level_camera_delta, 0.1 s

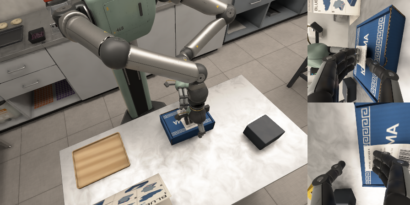R 113 772 416, 3 99 -10, -33 10 94, 69, tips 0 -44 145, 23 43 146, 0 43 146, -23 42 146. L 72 749 525, 2 46 -89, -18 87 45, 26, tips 0 26 145, 23 -17 147, 0 -17 147, -23 -17 147. Base. Camera 867, -9 80 60, 99 11 0

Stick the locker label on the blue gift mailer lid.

R498507502499500501503t500500500i500500500m500503501r500509501 L500500500500500500499t500499500i500500499m500500500r500500500 B500500500
